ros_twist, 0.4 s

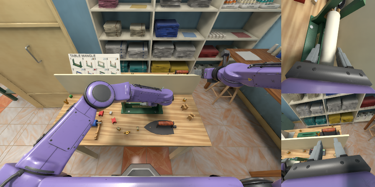R 606 -349 325, 82 9 -57, 12 -99 0, 38. L 554 -14 125, 44 55 -70, 85 0 53, 54. Base. Head 0 50. Camera 127 0 704, 64 0 -77, 0 -100 0

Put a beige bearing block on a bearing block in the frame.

right_twist: {linear: {x: -0.049, y: 0.002, z: -0.082}, angular: {x: 0.00, y: -0.01, z: -0.33}}
right_gripper: {position: 0.041}
left_twist: {linear: {x: -0.034, y: -0.022, z: 0.080}, angular: {x: 0.02, y: 0.01, z: -0.05}}
left_gripper: {position: 0.054}
cmd_vel: {linear: {x: 0.000, y: 0.000}, angular: {z: 0.000}}
head: {pan: 0.00, tilt: 0.00}
